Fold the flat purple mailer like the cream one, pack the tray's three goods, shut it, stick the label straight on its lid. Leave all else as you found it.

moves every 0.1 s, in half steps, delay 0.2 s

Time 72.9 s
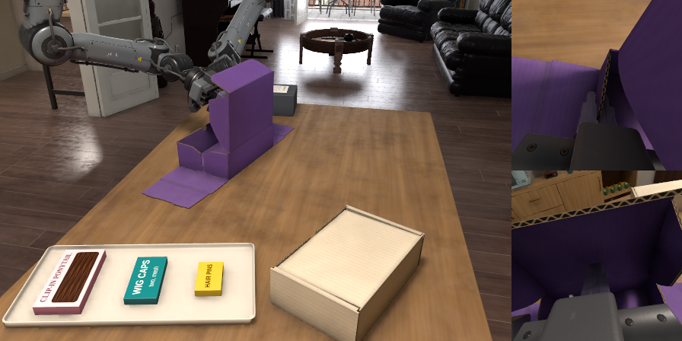C527 R495598530578541454449500414000e384551519 L503633562545585474451500413006e505537644

R530506481513500522500
R536512477516500525500
R540518476517500527500
R542528476517500527500
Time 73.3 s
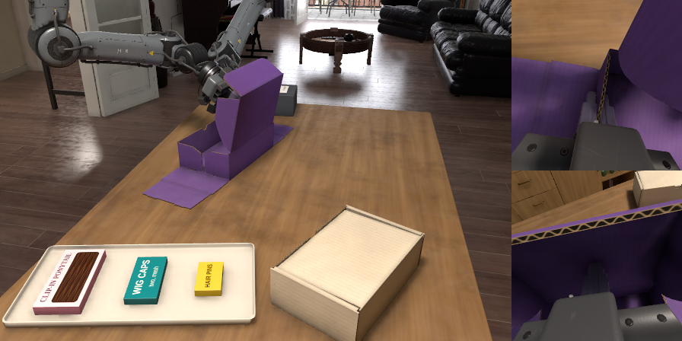C527 R502600526570558459449500414000e389552518 L503633562545585475451500413006e505537644

R538534477515500529500
R528540481515500529500e549504497
R523542484517500527500
R515546486514500525500
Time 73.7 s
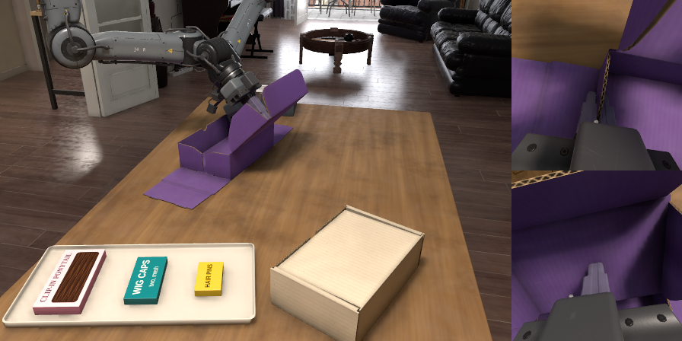C527 R510606521556576467450500414000e399553518 L503633562546585475452500412006e505537644

R510546489514500523500
R504548493511502522500
R499546496508502519500
R496540499507500513500
